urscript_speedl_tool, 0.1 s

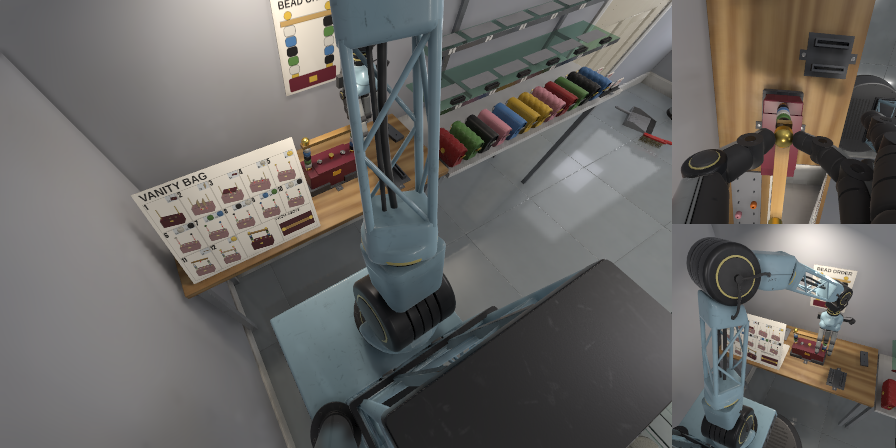R 59 568 719, 0 100 0, 51 0 -86, 19, tips 0 -22 176, 30 95 176, 0 20 178, -30 105 172. Camera 799, 0 86 51, 100 0 0

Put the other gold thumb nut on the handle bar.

speedl(in_tool([0.000, 0.000, -0.005, -0.01, 0.01, -0.88]), a=5)
rq_move(223)
set_thumb([0.000, 0.000, 0.000])
set_index([0.000, 0.000, 0.000])
set_middle([0.000, 0.000, 0.000])
set_ring([0.000, 0.000, 0.000])
